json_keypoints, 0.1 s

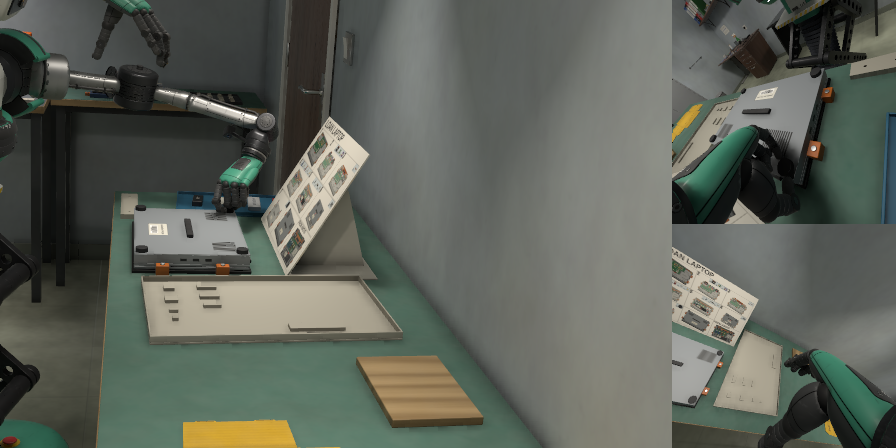R 439 -196 443, 0 0 -100, 100 0 0, 96, tips 15 -12 123, 21 106 124, 4 106 125, -13 107 122, -28 104 102. L 557 280 39, 0 1 -100, 50 87 1, 16, tips 18 -25 106, 17 -68 107, 7 -45 63, -10 -42 56, -22 -42 51. Base. Camera 895 -1899 658, -4 96 -27, 99 6 8
{"right": {"points": [438.8, -196.1, 563.3, 380.8, -196.1, 443.3, 496.8, -196.1, 443.3], "thumb": [15.0, -12.0, 123.1], "index": [21.1, 105.6, 124.2], "middle": [3.9, 106.3, 125.3], "ring": [-12.5, 106.7, 121.6], "little": [-28.1, 104.4, 102.2]}, "left": {"points": [556.6, 278.4, 158.6, 565.9, 295.4, 38.8, 547.7, 263.9, 38.4], "thumb": [18.2, -25.0, 106.3], "index": [17.4, -68.2, 107.4], "middle": [6.6, -44.5, 63.4], "ring": [-9.7, -42.3, 56.1], "little": [-22.0, -41.9, 51.2]}, "base": [0.0, 0.0, 0.000]}

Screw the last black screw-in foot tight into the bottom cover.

{"right": {"points": [438.1, -195.5, 562.8, 380.1, -195.7, 442.8, 496.1, -195.6, 442.8]}, "left": {"points": [556.2, 281.1, 159.2, 556.3, 299.4, 39.3, 556.3, 263.5, 39.2], "thumb": [17.2, -24.9, 106.3], "index": [17.6, -68.0, 107.6], "middle": [6.6, -42.5, 70.4], "ring": [-9.7, -40.3, 62.1], "little": [-22.0, -40.9, 55.1]}, "base": [-0.1, 0.2, 0.000]}
